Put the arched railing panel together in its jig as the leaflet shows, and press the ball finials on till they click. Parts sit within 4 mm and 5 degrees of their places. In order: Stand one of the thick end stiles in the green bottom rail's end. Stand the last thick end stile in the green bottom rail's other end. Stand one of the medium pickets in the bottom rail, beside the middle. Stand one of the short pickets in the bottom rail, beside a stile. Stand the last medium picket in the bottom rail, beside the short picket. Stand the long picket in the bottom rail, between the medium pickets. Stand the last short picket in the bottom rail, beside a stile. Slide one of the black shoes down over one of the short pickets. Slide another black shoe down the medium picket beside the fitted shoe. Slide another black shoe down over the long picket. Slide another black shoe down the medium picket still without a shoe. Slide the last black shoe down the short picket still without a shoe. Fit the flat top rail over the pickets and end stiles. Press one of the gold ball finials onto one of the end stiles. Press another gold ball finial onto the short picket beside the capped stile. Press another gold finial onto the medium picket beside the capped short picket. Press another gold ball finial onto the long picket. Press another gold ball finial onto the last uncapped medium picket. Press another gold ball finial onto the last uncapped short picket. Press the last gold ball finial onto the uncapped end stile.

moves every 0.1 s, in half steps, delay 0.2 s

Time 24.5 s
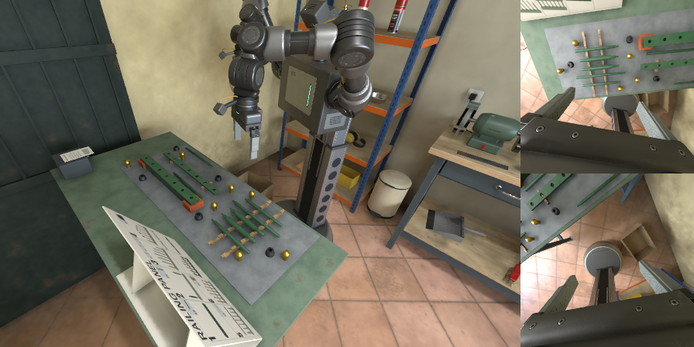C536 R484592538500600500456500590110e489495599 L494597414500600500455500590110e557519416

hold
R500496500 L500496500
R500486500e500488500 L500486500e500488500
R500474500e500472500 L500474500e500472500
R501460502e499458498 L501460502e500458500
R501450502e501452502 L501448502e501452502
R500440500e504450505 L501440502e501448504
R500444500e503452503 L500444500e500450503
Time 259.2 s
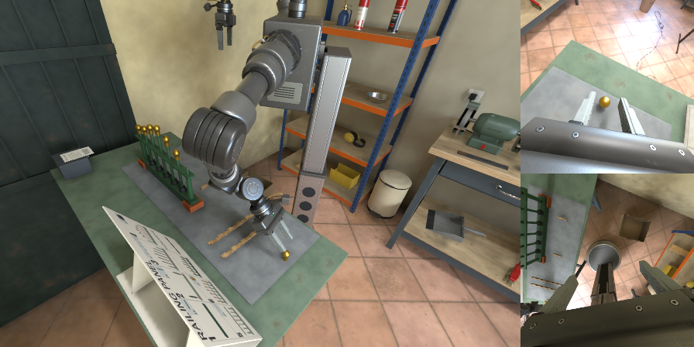C536 R465552555500600500521500598110e506455600 L531657371558575468452500412041e482557356

hold
L500506500
L502518499
L506530498
L509540498
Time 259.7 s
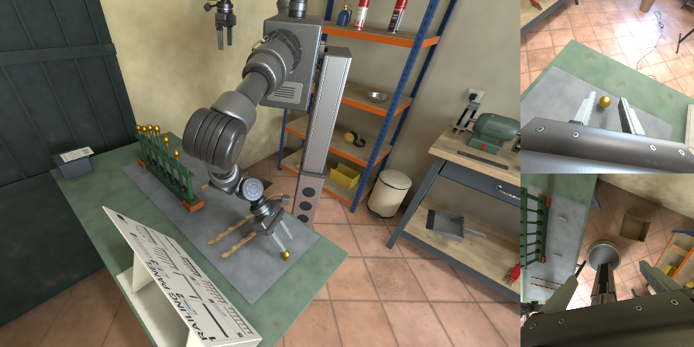C536 R465552555500600500521500598110e506455600 L531658371558575468452500412041e482557356

L509542495
L507538496
L506530498
L506524498
L503516497
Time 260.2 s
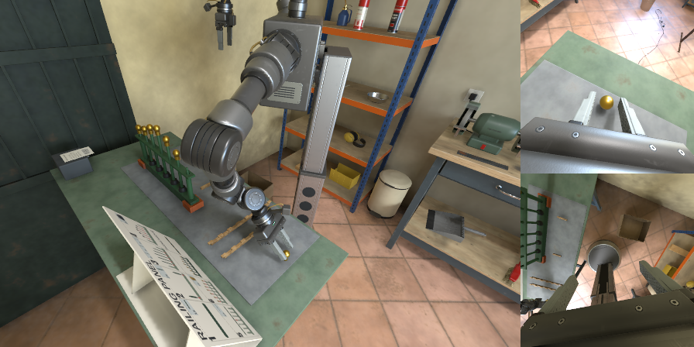C536 R465552555500600500521500598110e506455600 L533667370558575468452500412041e480564358

hold
hold
hold
L501500502500500500460
hold
hold
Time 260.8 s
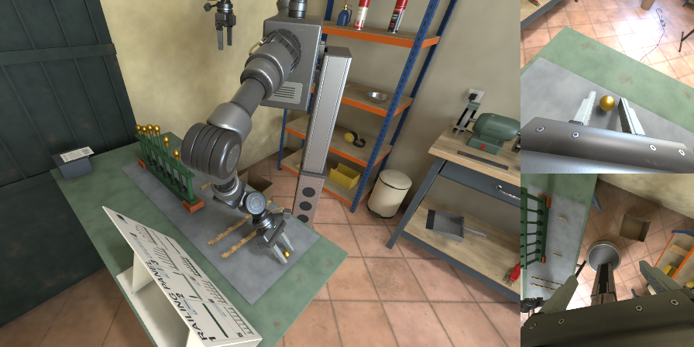C536 R465552555500600500521500598110e506455600 L533670370558575468452500412041e480566359

hold
hold
hold
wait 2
L494478502
L487458506
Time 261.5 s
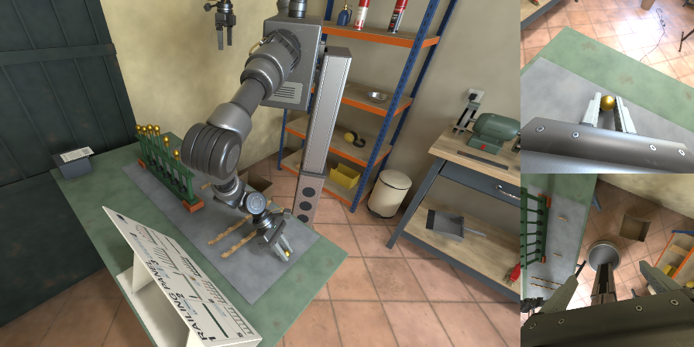C536 R465552555500600500521500598110e506455600 L533670370558575468452500412024e480567359

L469438519500494503500
L450436534501488504500
L424450550501480507500
L408472562501474507500
L398482568502468506500
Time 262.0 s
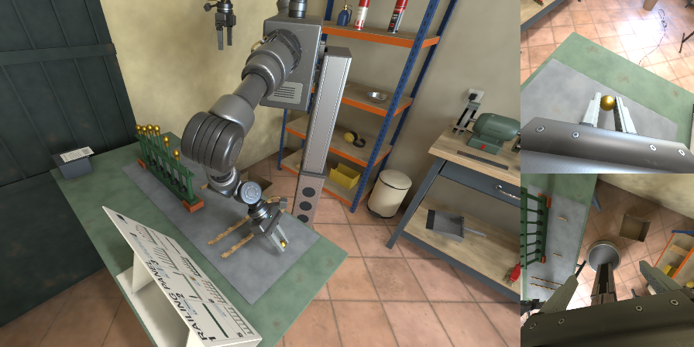C536 R465552555500600500521500598110e506455600 L528660373557576471455500411024e481559356

L396478570502466506500
L398468568501466504500
L404460566501466504500
L406452566503466503500e470478511
L406448566503466503500e468478512
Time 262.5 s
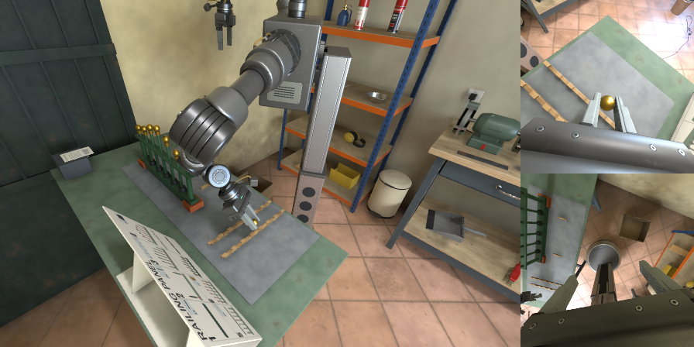C536 R465552555500600500521500598110e506455600 L504653389558580486479499402024e476555358

L408446565503466500500e461472516
L407442563502466499500e458466518
L407440563503466497500e455458521
L408438562502466496500e454458524
L411438562503466495500e453456525
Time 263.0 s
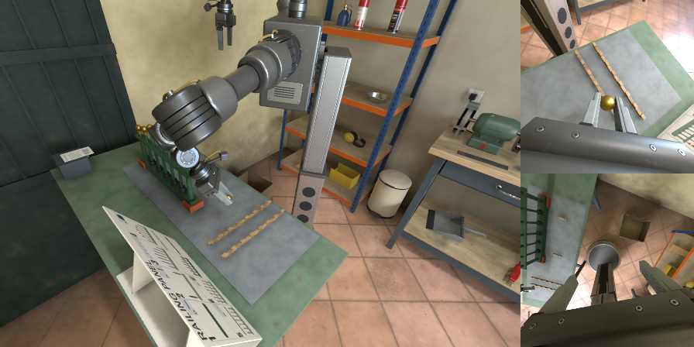C536 R465552555500600500521500598110e506455600 L484642403558581503505500400024e468548361

L411438562502468493500e454460530
Re500500500 L409440563502468493500e457466530
L411442559503468492500e460468533
L417448557503470492500e458468531
L429466546502474493500e465478530
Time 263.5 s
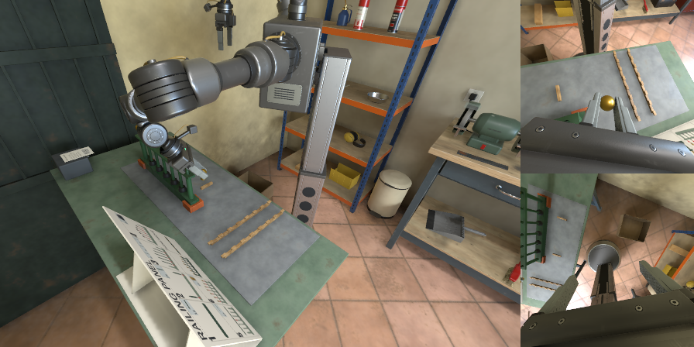C536 R465552555500600500521500598110e507456600 L459625420558579522535501406024e457539367

L454490532500484494500e472496522
L479514516500492497500
L495520504
hold
hold
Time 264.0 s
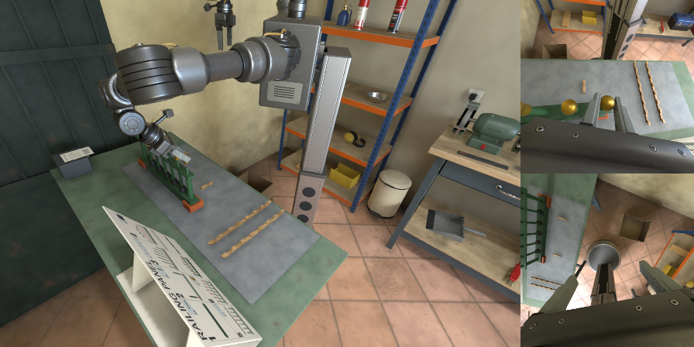C536 R465552555500600500521500598110e506455600 L444619430557575533551499414024e449535374

hold
hold
L501502502
L501506502
L500510500
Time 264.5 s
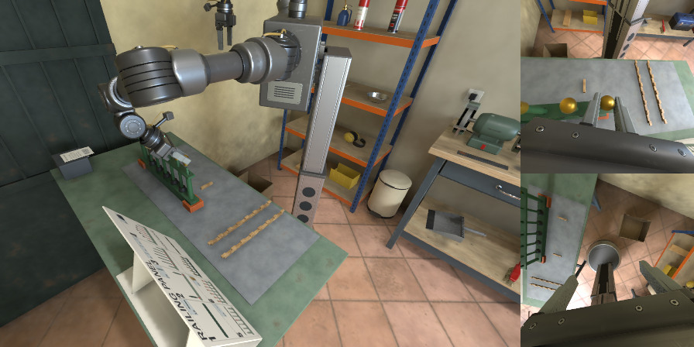C536 R465552555500600500521500598110e506455600 L444620429557575534551500414024e449536374

L500512500
L500512500
L500512500
L500512500
L500512500
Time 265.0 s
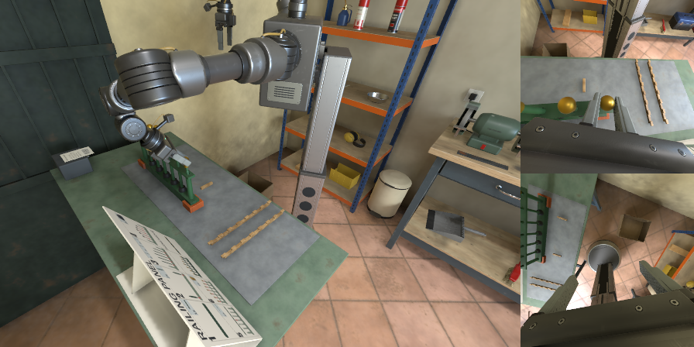C536 R465552555500600500521500598110e506455600 L444623429557575534551500414024e448537375

L500512500
L500512500
L500514500
L500514500
L500512500
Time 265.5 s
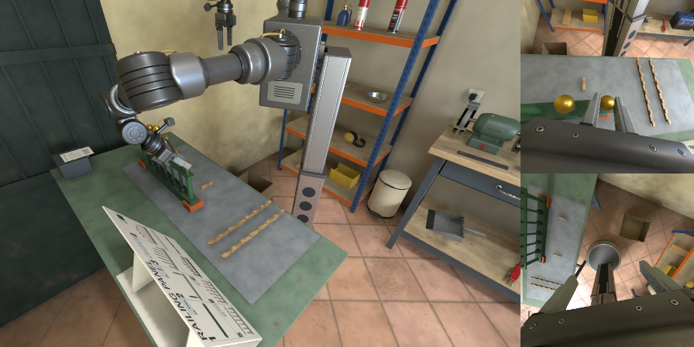C536 R465552555500600500521500598110e506455600 L444626429557575534551500414024e448539375

L500516500
L500522500
L499524498
L497502497500500500500
hold
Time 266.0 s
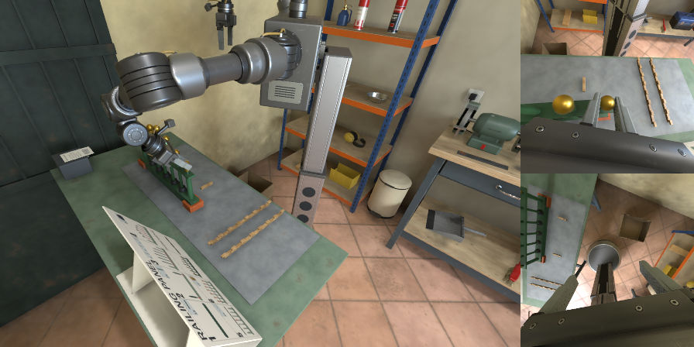C536 R465552556500600500521500598110e506455600 L444627430557575534551500414024e447539376

hold
hold
hold
hold
hold
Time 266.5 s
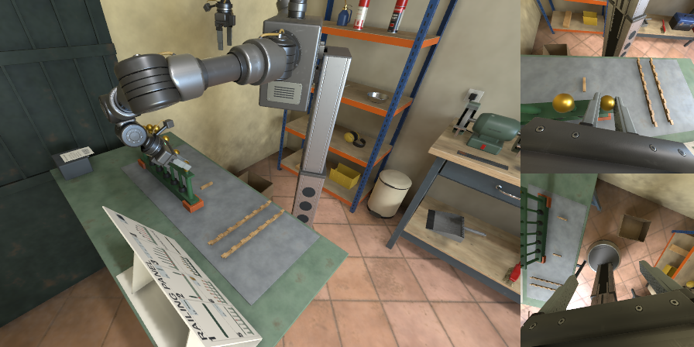C536 R465552555500600500521500598110e506455600 L444627429558574535551500414024e447540376

L499502498498500501514
L500502497
hold
hold
hold
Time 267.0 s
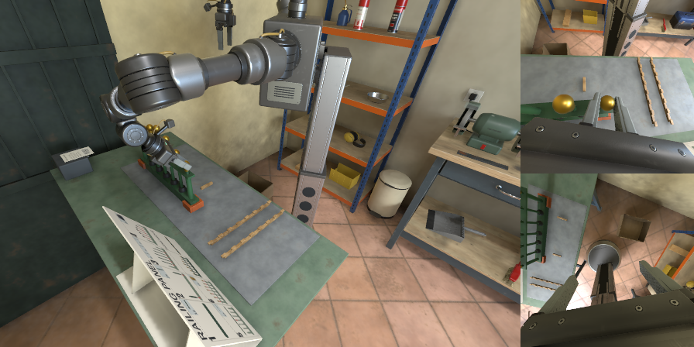C536 R465552555500600500521500598110e506455600 L444627430557575534551500414026e447539376

L496490498
L489474494
L484454500
L486436515500500500522
L497432545
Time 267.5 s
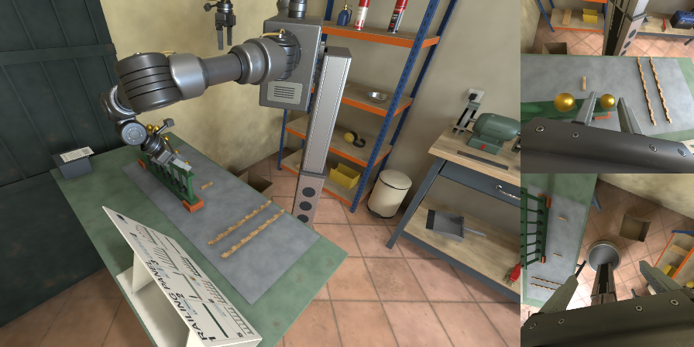C536 R465552555500600500521500598110e506455600 L443625429557575534551500414038e448538375

L512440572
L527452591
L532460600e479492524
L534468600e474492531
L533472601
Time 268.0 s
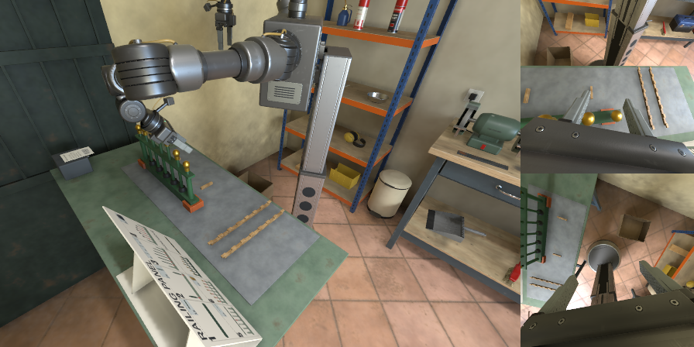C536 R465552555500600500521500598110e506455600 L444611441556575534551500414060e446534377

L532482591
L529490581
L521496564502498499500
L515498548
L509500529
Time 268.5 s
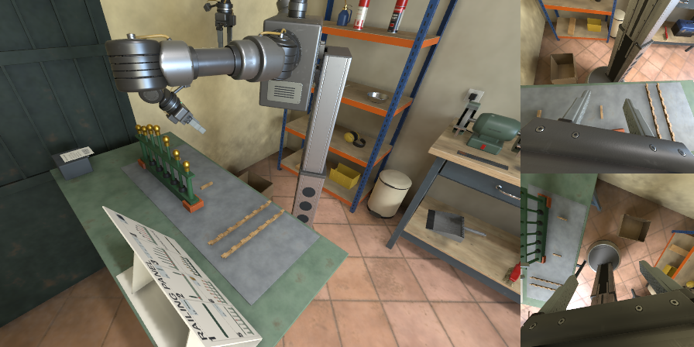C536 R465552555500600500521500598110e506455600 L451605463557575533551500414060e439533386

hold
hold
hold
hold
hold
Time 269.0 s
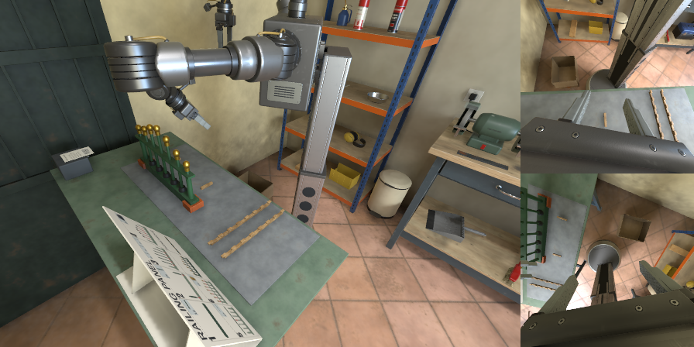C536 R465552555500600500521500598110e506455600 L454605470557575534552500414060e436535389

hold
hold
hold
hold
hold
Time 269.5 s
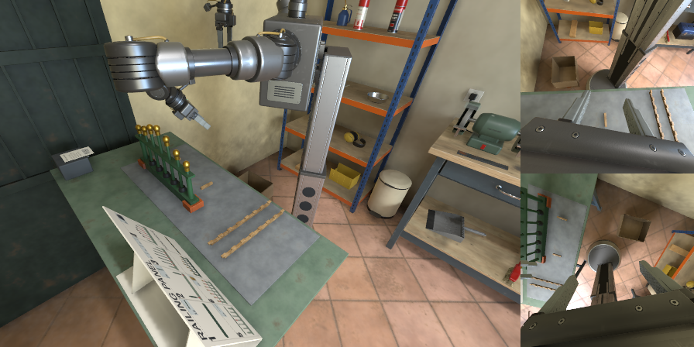C536 R465552555500600500521500598110e506455600 L454605470557575534552500414060e436535389

hold
hold
hold
hold
hold
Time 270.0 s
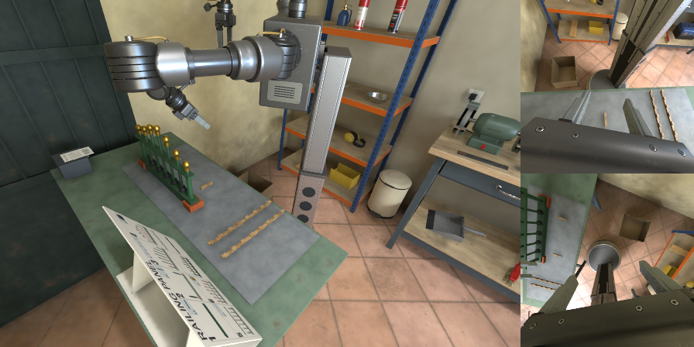C536 R465552555500600500521500598110e506455600 L454605470557575534552500414060e436535389

done
